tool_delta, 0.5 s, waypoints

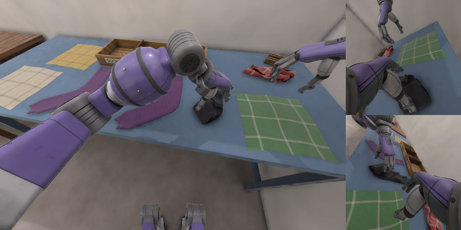R 359 232 290, 0 100 0, -75 0 66, 62, tips 15 9 124, 21 86 125, 4 86 125, -13 86 121. L 142 305 276, 7 100 3, -93 8 -36, 96, tips 15 10 124, 21 -102 126, 4 -105 126, -13 -106 122. Base. Head 0 54. Camera 374, 0 81 59, 100 0 0

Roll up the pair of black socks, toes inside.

R500500500500500500499t500500500i499500500m500500500r500501500 L499503549501500501499t500501500i500497499m500501500r500501500 B500500500 E500500
